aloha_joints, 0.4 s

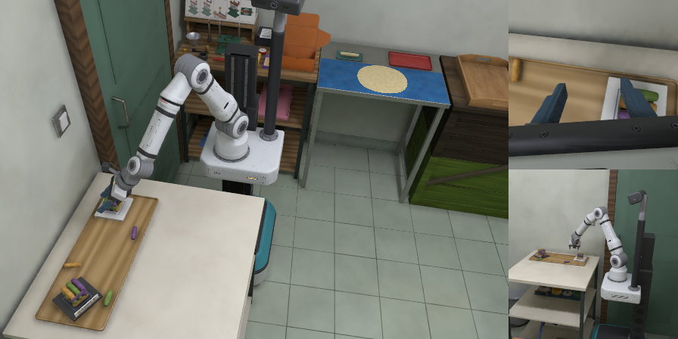R joints 30 26 113 -82 27 -62, 527 -386 947, 23 -66 -72, -96 -26 -7, 68. Torso joints 450. Base. Camera 1472 268 2180, -70 -8 -71, -16 99 5
[0.522, 0.452, 1.979, -1.425, 0.478, -1.085, 0.62, 0.450, 0.000, 0.000, 0.000]

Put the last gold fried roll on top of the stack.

[0.588, 0.493, 1.896, -1.529, 0.199, -1.257, 0.62, 0.450, 0.000, 0.000, 0.001]
